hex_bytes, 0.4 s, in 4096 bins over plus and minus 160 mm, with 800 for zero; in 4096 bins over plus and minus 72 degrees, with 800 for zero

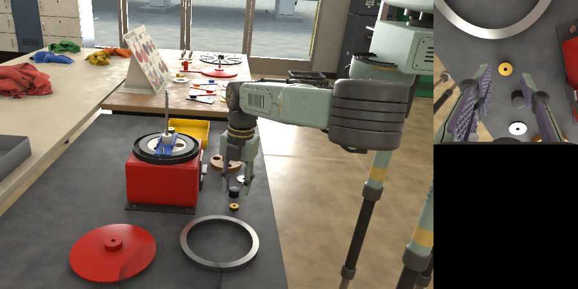R 76 483 790, 0 100 1, -91 0 41, 40. Base. Camera 554, 2 42 91, 100 -6 0

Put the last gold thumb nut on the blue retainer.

8057FE8438008007F3AAF800800800
